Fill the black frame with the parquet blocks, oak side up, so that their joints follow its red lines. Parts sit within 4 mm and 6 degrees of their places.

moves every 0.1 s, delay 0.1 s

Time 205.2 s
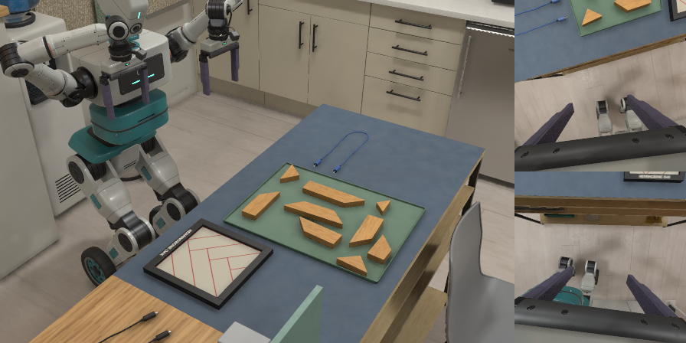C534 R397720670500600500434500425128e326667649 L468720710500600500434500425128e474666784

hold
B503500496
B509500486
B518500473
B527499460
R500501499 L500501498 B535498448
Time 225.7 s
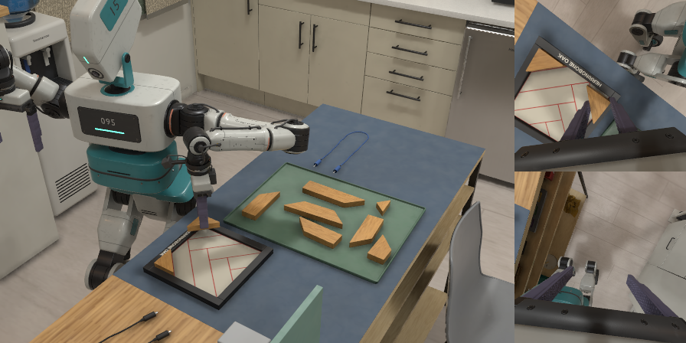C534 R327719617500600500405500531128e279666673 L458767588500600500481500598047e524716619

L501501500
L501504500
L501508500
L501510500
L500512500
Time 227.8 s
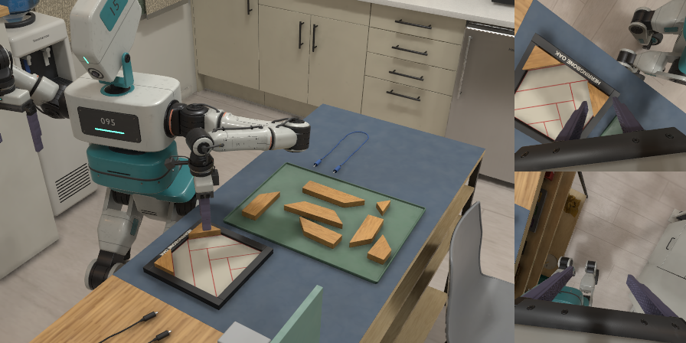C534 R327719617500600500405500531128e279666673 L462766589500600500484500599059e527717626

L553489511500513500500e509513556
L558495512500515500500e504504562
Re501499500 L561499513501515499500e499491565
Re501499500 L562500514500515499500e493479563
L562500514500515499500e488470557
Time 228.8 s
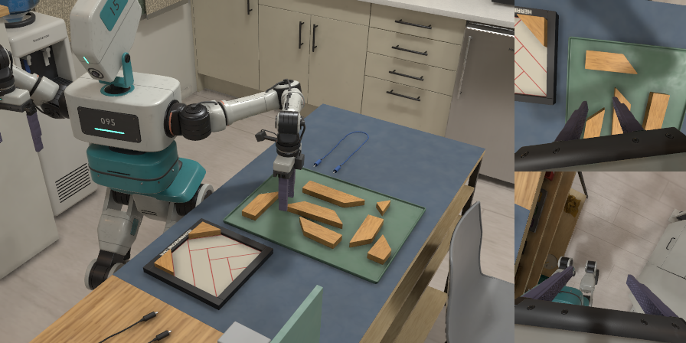C534 R327719617500600500405500531128e280666674 L526763603499600500537500593059e522711677

L542513512500511499500
L526512507500507499500
L513508503
L505504500500501498500
hold
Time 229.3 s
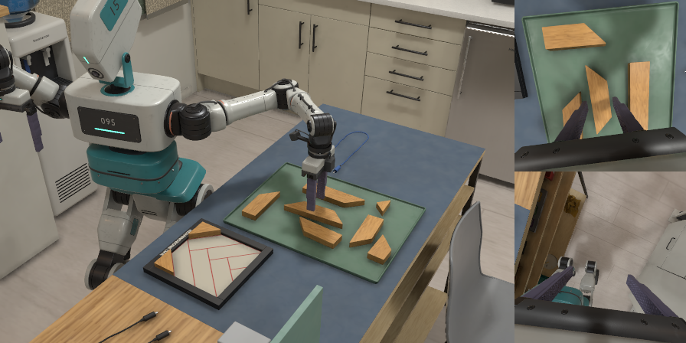C534 R327719617500600500405500531128e280666674 L542768608499600500549500587059e521712679

hold
L499508500
L499515499500500501500
L499515499
L499511499
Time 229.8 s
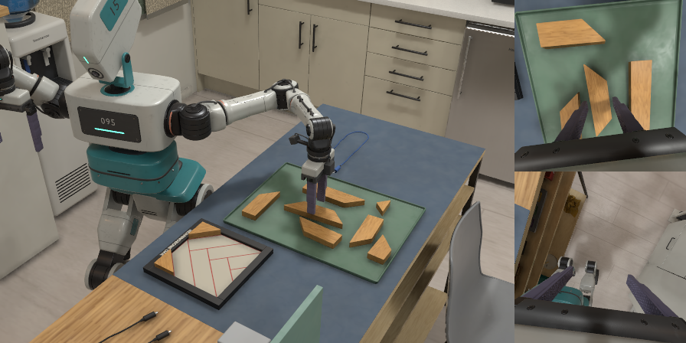C534 R327719617500600500405500531128e280666674 L542772608500600500550500587059e521713679

L500506500
L500502500
hold
hold
L500500500500500500460
L500500500500500500460e500503500
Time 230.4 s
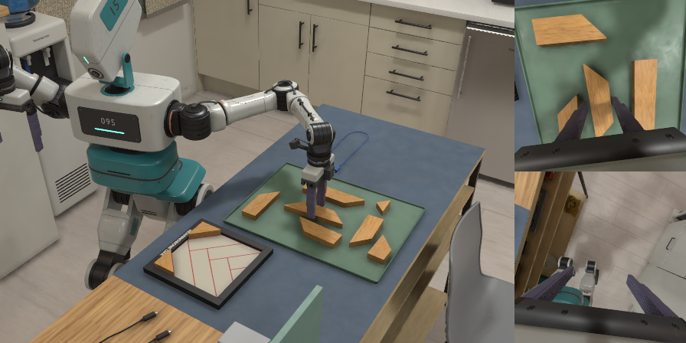C534 R327719617500600500405500531128e280666674 L541775608500600500550500587059e521714680

L500500500500500500460e500503500
Le500502500
L500500500501500500460
L500500500500500500490
L500494500500500500490
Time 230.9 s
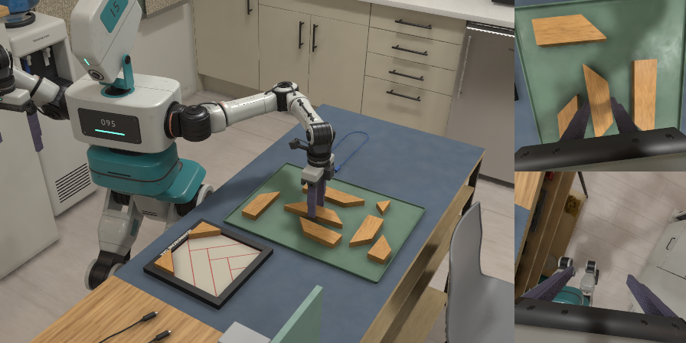C534 R327719617500600500405500531128e280667674 L541775608500600500550500587048e521714679

L500482500500500500490
L497475498500498500500
L491475495500494500500
L480479489500487500500
L466483481500477500500
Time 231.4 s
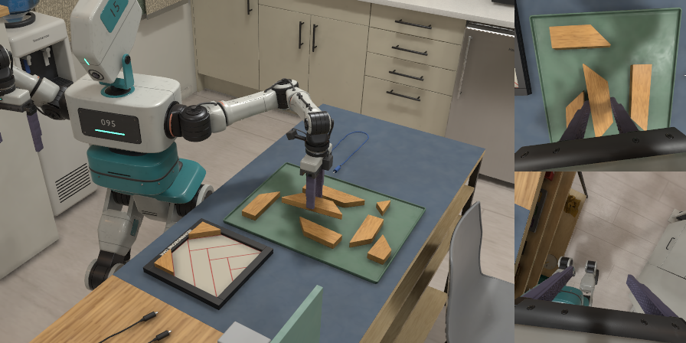C534 R327719617500600500405500531128e280667674 L537763605500600500540500592048e522711677

L456488475501470500500e507486481
L450494471500466501500e507481475
L447499470500464501500
L447500470500463501500
L447500470500463501500
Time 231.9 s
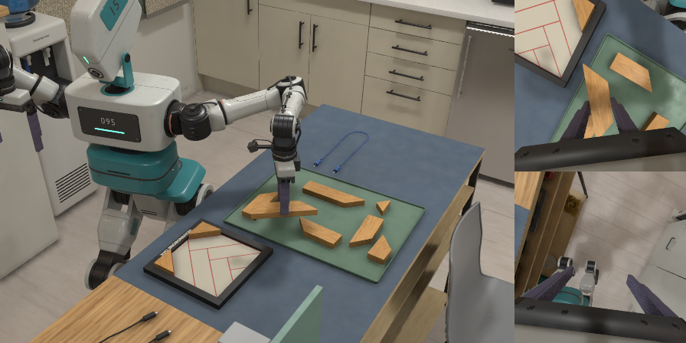C534 R327720617500600500405500531128e280666674 L510760590500600501479499598048e526703662

L447500470499463501500
L447500469499463500500
L447500469500463501500
L447500470500463501500
L447500470499462501500
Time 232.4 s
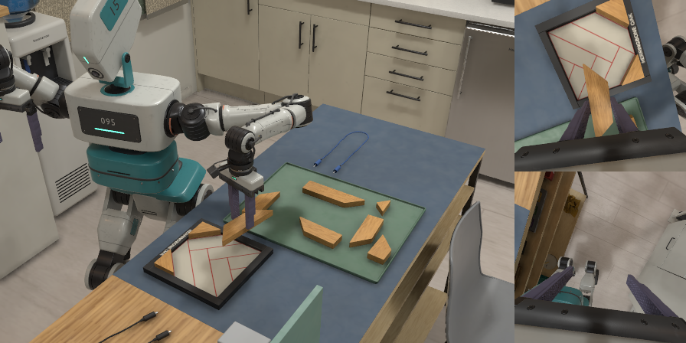C534 R327719617500600500405500531128e280666674 L481760574500600501421500562048e527709631

L447501470499462501500
L447503469500463500500e471535430
L448506470500465500500
L451509472499467500500e466513452
L461512479499473501500e476502470
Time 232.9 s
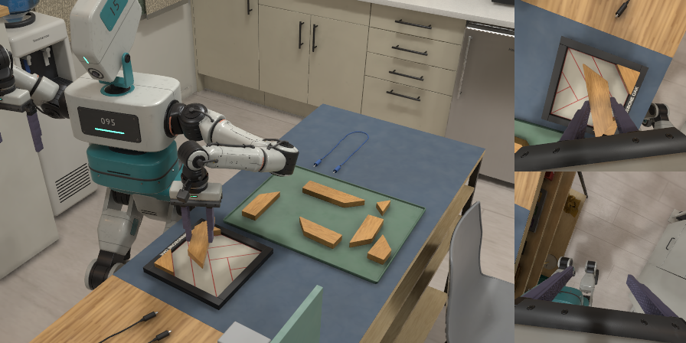C534 R327719617500600500405500531128e280666674 L453763558500600500400500499048e511724596

L474510486499482501500e485496483
L487507493499490501500e495497494
L495504497e498498498
hold
hold
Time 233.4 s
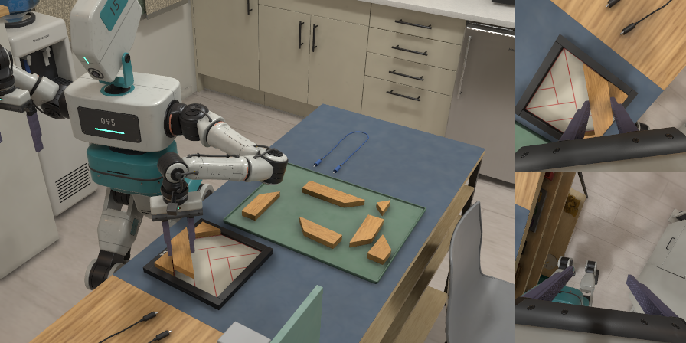C534 R327719617500600500405500531128e280666674 L446766554500600499402499481048e507723592

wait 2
L501502501
L501505501501500500500
L501509500
L500511500
L500510500
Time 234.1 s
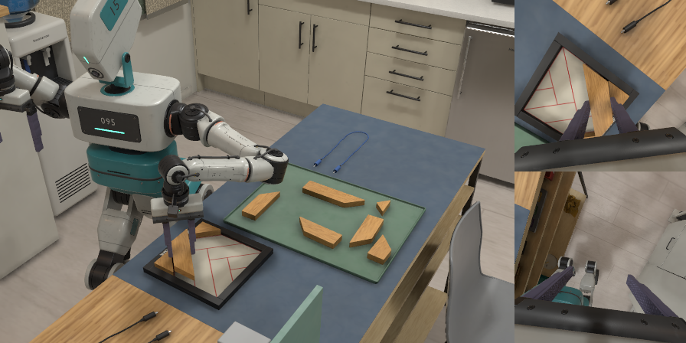C534 R327719617500600500405500531128e280666674 L446769554499600500402500481048e507724592

L500508500
L499506500
L498503500
hold
hold
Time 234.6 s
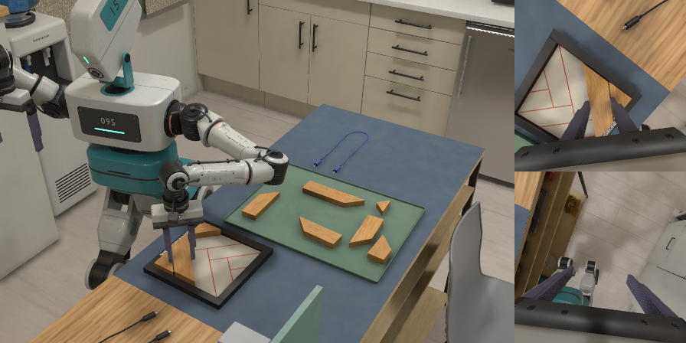C534 R327719617500600500405500531128e280666674 L445773554499600500402500481048e507725592

hold
L500500500500500500511
hold
hold
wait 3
L503493502500501500500
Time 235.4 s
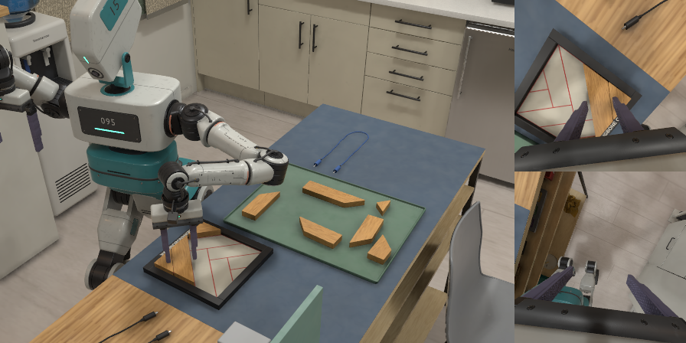C534 R327719617500600500405500531128e280666674 L445773554499600500402499481059e507725592

L507481507500504500500
L517475518500510500500
L529478530500518500500
L539484539500523500500
L543492545501526500500
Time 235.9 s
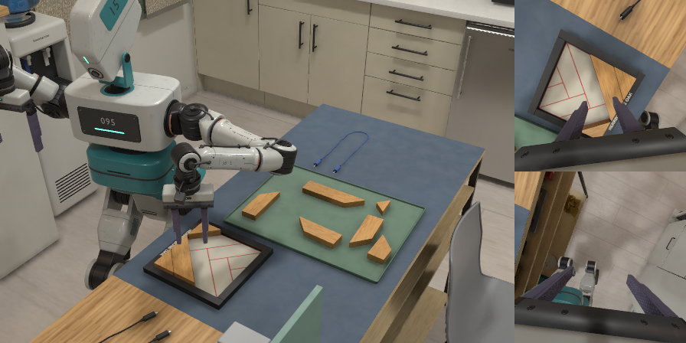C534 R327719617500600500405500531128e280666674 L457762566499600499400499506059e517719605

L545498548501528499500
L546503548501528499500e526479582
L544507546501527500500e515483584
L541511543501525500500e504488580
L533512535501520500500e497493565
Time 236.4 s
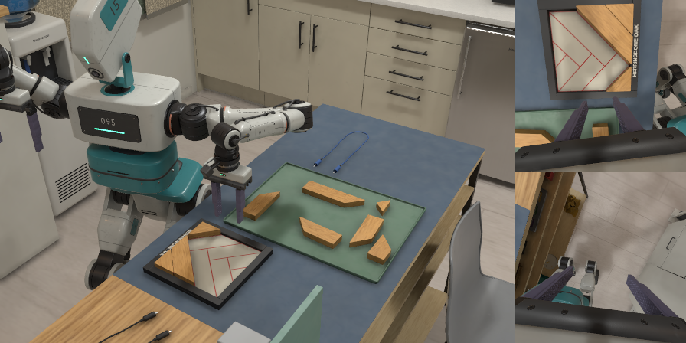C534 R327719617500600500405500531128e280666674 L481765591500600500415500553059e529710648

L522511523501514500500
L512508511500508499500
L505504504
hold
hold
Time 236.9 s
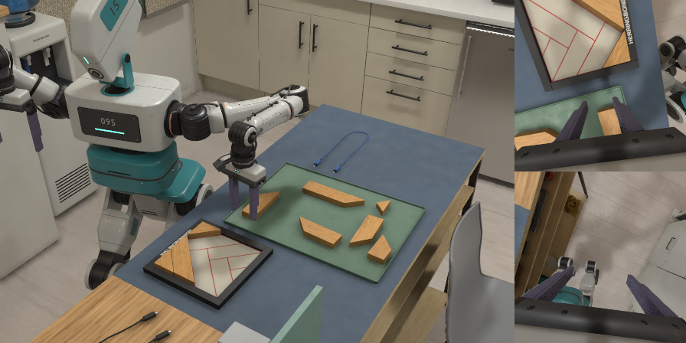C534 R327719617500600500405500531128e280666674 L488768597500600500424500565059e527709661

B497500505
B489500519
B480499534
R501499501 L501500502 B475499541
B479499535
